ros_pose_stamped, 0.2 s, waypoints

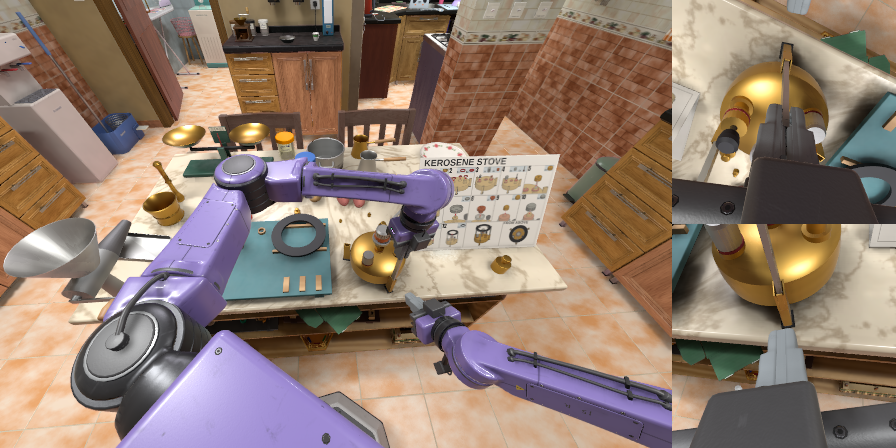R 441 11 104, 53 63 -57, 77 -64 0, 0. L 496 77 200, 3 3 -100, -75 66 0, 5. Base. Head 31 49. Camera 117 40 702, 56 34 -75, 51 -86 0
right_pose: {position: {x: 0.4410, y: 0.0109, z: 0.1037}, orientation: {x: -0.804, y: -0.375, z: -0.418, w: 0.196}}
right_gripper: {position: 0.0000}
left_pose: {position: {x: 0.4959, y: 0.0769, z: 0.1998}, orientation: {x: -0.414, y: 0.910, z: 0.010, w: 0.020}}
left_gripper: {position: 0.0053}
base: {forward: 0.0000, left: 0.0000, turn_left: 0.000}
head: {pan: 0.541, tilt: 0.855}

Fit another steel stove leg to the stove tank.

right_pose: {position: {x: 0.4417, y: 0.0109, z: 0.1044}, orientation: {x: -0.804, y: -0.375, z: -0.418, w: 0.196}}
left_pose: {position: {x: 0.4959, y: 0.0769, z: 0.1918}, orientation: {x: -0.415, y: 0.910, z: 0.010, w: 0.020}}
left_gripper: {position: 0.0003}
head: {pan: 0.539, tilt: 0.855}
